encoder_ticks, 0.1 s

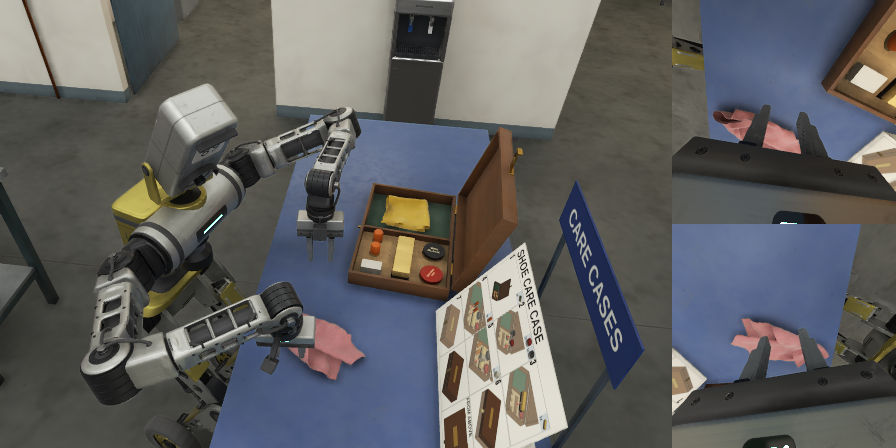R joints 112 50 -96 101 116 -92 -61, 420 -186 134, -7 20 -98, -92 -39 -2, 40. L joints 114 42 -93 122 109 -85 14, 348 104 120, 7 -12 -99, 91 41 2, 38. Torso joints 282. Base. Camera 744 -717 1037, -30 69 -66, 91 42 3
3326,2616,954,3197,3372,1006,1354,40,3347,2530,990,3436,3293,1086,2203,38,282,0,0,2048

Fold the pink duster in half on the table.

3293,2568,969,3155,3354,987,1206,40,3307,2411,1001,3391,3280,1103,2144,38,282,0,0,2048
